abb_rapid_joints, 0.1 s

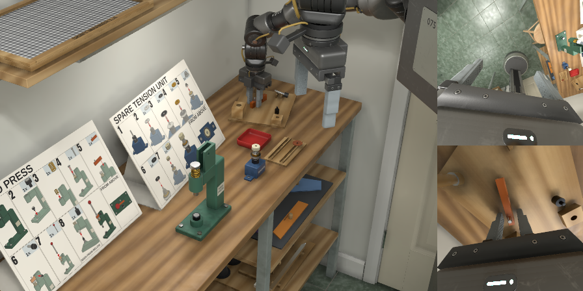R joints 42 68 -85 38 -50 19 33, 303 -770 29, 0 0 -100, -55 84 0, 29. L joints 142 8 -145 63 -84 63 122, 576 262 618, 0 0 -100, 0 -100 0, 110. Torso joints 931. Camera 1035 1192 1189, -25 -80 -54, -96 29 0
T_ROB_R: MoveAbsJ [41.7,68.2,-85.3,37.5,-49.8,19.4,32.5], vmax, fine, tool0;
T_ROB_R: g_MoveTo 28.9;
T_ROB_L: MoveAbsJ [141.5,8.2,-144.6,63.5,-83.7,63.0,122.3], vmax, fine, tool0;
T_ROB_L: g_MoveTo 110.0;
Set_torso [930.5];

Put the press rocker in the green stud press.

! wait
